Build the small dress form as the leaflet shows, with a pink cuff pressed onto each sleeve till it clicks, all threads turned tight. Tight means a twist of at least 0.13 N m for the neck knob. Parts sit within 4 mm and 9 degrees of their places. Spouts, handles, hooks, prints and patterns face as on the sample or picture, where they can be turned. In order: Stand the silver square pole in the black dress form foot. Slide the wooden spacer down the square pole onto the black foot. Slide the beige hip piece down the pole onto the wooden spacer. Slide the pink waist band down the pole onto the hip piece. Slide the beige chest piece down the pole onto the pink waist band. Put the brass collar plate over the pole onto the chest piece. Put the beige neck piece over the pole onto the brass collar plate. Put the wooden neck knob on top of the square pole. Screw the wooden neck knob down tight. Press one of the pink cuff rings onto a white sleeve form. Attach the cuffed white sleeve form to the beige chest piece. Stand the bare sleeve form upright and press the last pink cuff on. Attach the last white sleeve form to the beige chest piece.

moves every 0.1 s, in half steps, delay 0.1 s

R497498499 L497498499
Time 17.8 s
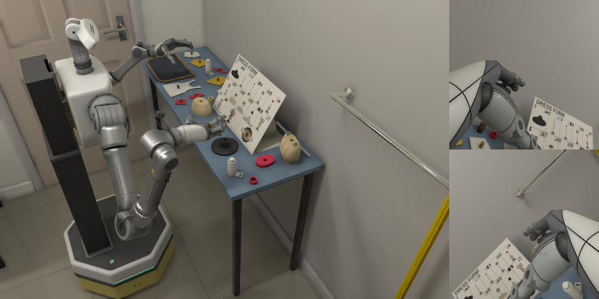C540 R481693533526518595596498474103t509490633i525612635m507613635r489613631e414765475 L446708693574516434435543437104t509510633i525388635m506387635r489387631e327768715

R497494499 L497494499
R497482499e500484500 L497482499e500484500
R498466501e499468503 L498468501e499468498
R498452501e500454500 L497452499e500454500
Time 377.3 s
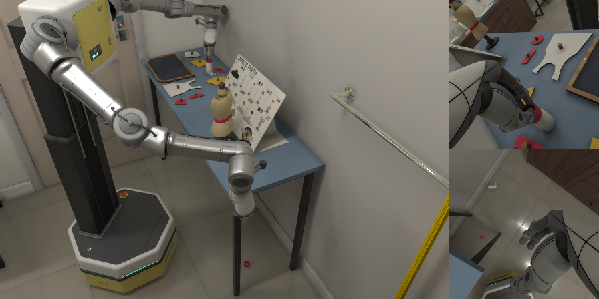C540 R508741477476567570531574440058t513514634i526588636m507589635r489543571e428665483 L476747759500600500507500600011t516463634i525436635m507436635r489457571e438661720

hold
L493504497
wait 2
L495502499499500498500e492504502
L494498501t500502500i501499501m500498501e479504508
Lt499506499i501494500m500495500
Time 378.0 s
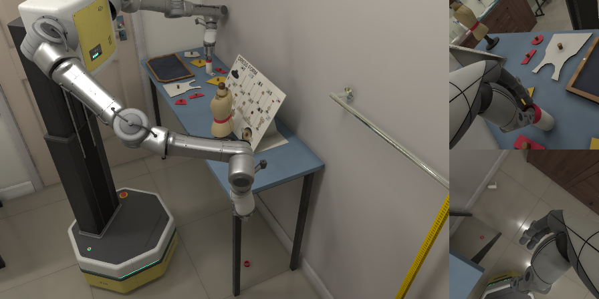C540 R508741478476567570531574440058t513514634i526588636m507589635r489543571e428666482 L476747760500600500507500600012t516463634i526435636m507435635r489457571e436661721

Lt499509499i500490500m500492500
L495498496t498510500i500486500m500488500
Lt498510501i500484500m500485500
Lt499509501i500488500m500486500
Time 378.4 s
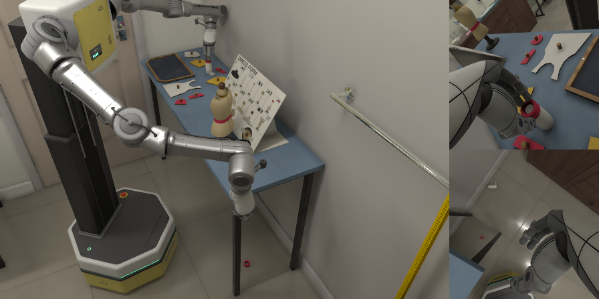C540 R508741478476567570531574440058t513514634i526588636m507589635r489543571e428666482 L475747760500600500507500600033t515473634i526423636m507425635r489457571e435661722

Lt499506500i500497500m500495500
Li500502500m500501500
hold
L495498496
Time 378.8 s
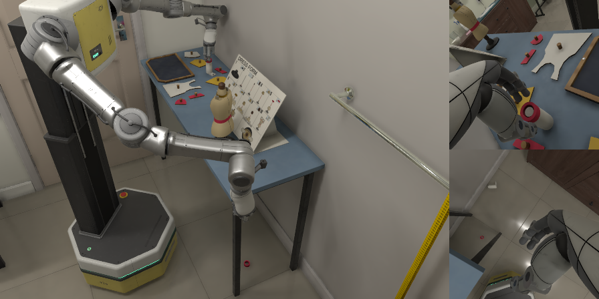C540 R508741478476567570531574440058t513514634i526588636m507589635r489543571e428666482 L475747760500600500507500600047t513480634i526417635m507417635r489457571e435661721

hold
L496498493
hold
hold
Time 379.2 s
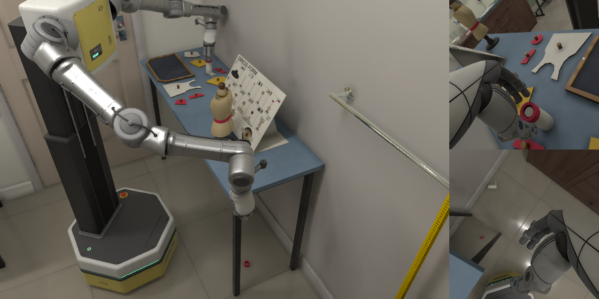C540 R508741478476567570531574440058t513514634i526588636m507589635r489543571e428666482 L475747760500600500507500600046t513480634i526418635m507418635r489457571e436661721

hold
hold
L495498496
L495500496
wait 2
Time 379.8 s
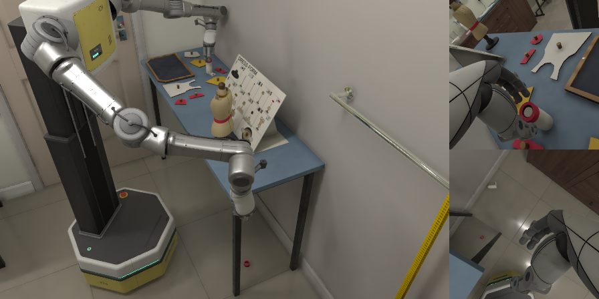C540 R508741478476567570531574440058t513514634i526588636m507589635r489543571e428666482 L475748760500600500507500600046t513480634i526418635m507418635r489457571e436661721

L495496496
hold
hold
L494500494
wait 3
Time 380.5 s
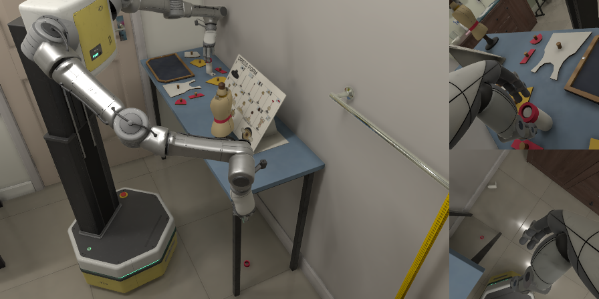C540 R508741478476567570531574440058t513514634i526588636m507589635r489543571e428666482 L475748759500600500507500600046t513480634i526418635m507418635r489457571e436662721

hold
Lt500498500i500502500m500501500
L495498496t501495500i500505500m500505500
Lt501495500i500505500
L497496495500502500500t501495500i500505500m500505500
Lt501496500i500505500m500505500
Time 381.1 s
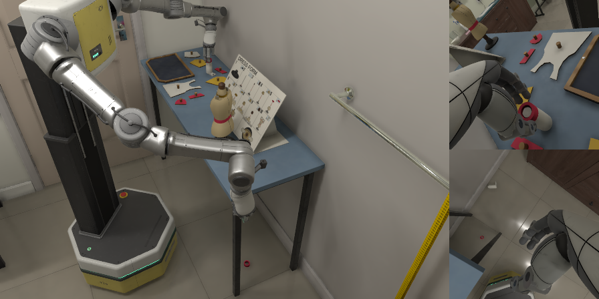C540 R508741478476567570531574440058t513514634i526588636m507589635r489543571e428666482 L475749759500600500507500600037t514476634i526423635m507422635r489457571e436662721

L495496496t501496500i500505500m500505500
Lt501496500i500505500m500505500
Lt500502500i500497500m500497500
Lt499506500i500492500m500492500
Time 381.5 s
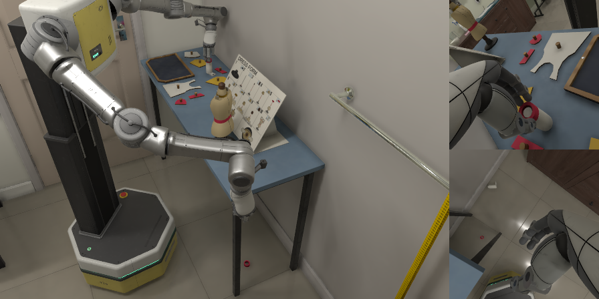C540 R508741478476567570531574440058t513514634i526588636m507589635r489543571e428666482 L475748759500600500508500600030t515473635i526428636m507427636r489457571e436662720

Lt498510499i500490500m500489499
Lt499506500m500493500
Lm500498500
hold
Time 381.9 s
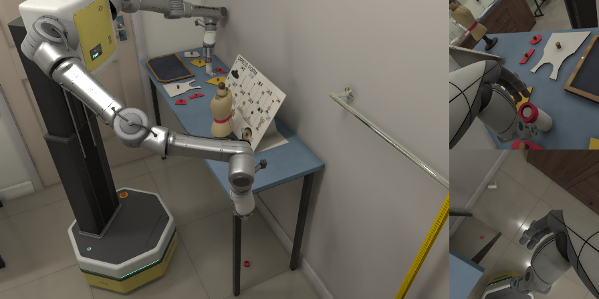C540 R508741478476567570531574440058t513514634i526588636m507589635r489543571e428666482 L475748759500600500508500600048t513482634i526418636m507416635r489457571e436662720

Lm500501500e489504502
L496496498502496499500
L495496496501490497500
L494496494501482495500
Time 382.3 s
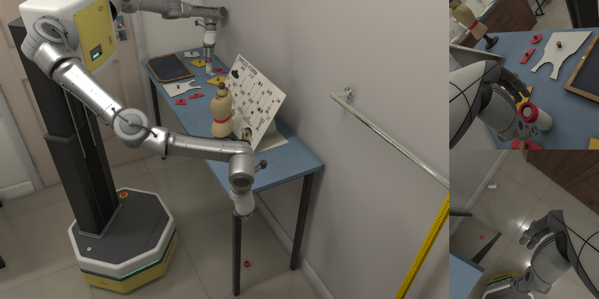C540 R508741478476567570531574440058t513514634i526588636m507589635r489543571e428666482 L475749759500600500506500600048t513482634i526418636m507417635r489457571e434663722

L492494495502474492500
L495494496502468492500
L495494496502464492500
L497496495501462490500
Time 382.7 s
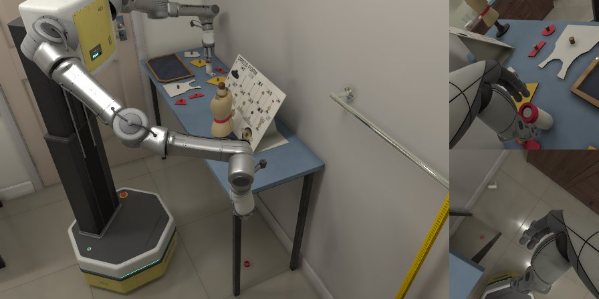C540 R508740478476567570531574440058t513514634i526588636m507589635r489543571e428666482 L475748759504600503486498599048t513482634i526418636m507417635r489457571e416665729

L497496495501462490500
L495496496503464489500
L495496496503464489500e435502508
L495496496501464490500
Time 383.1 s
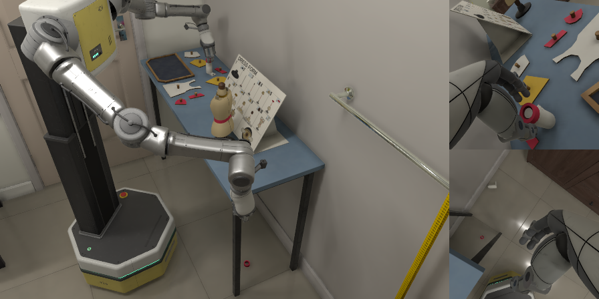C540 R508741478476567570531574440058t513514634i526588636m507589635r489543571e428665483 L475748758509599507457498590048t513482634i526418636m507417635r489457571e396667733

L498494497501464490500t500498500i500502500m500502500
L498498497502470492500t500496499m500501500
L498502497502476492500t501490498i499505499m500504499r500499498
L500510500501486495500t500498500i500501500m500501500r500499500
